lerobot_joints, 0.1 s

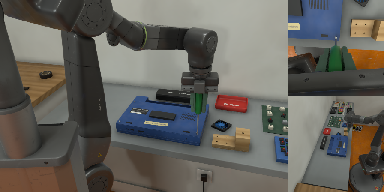R joints 47 16 89 0 75 -37, 287 -343 969, 0 0 -100, -19 -98 0, 24. Torso joints 326. Base. Camera -486 -192 1438, 88 3 -47, 0 -100 -5
{"j1.pos": 47.4, "j2.pos": 15.9, "j3.pos": 88.9, "j4.pos": 0.0, "j5.pos": 75.1, "j6.pos": -36.5, "grip.pos": 22, "t1.pos": 325.7, "forward.pos": 0.0, "left.pos": 0.0, "turn_left.pos": 0.0}

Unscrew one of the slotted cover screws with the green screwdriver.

{"j1.pos": 47.4, "j2.pos": 15.9, "j3.pos": 88.8, "j4.pos": 0.0, "j5.pos": 75.3, "j6.pos": -63.8, "grip.pos": 0, "t1.pos": 325.7, "forward.pos": 0.0, "left.pos": 0.2, "turn_left.pos": 0.0}
